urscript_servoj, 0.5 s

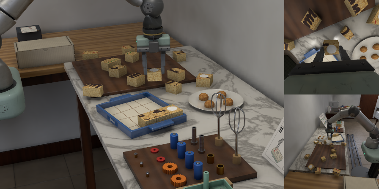R joints -17 45 -45 93 37 58 65, 581 -133 898, 0 0 -100, 96 -27 -1, 48. Torso joints 487. Base. Camera 112 -1574 1441, 26 89 -38, 95 -30 -5
servoj([-0.2924, 0.7864, -0.7933, 1.6223, 0.6371, 1.0146, 1.1423])
rq_move(143)
set_torso([0.487])
set_base([0.000, 0.000, 0.0000])

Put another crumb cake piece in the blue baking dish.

servoj([-0.1747, 0.7860, -0.9212, 1.7303, 0.7297, 1.0079, 1.3305])
rq_move(146)
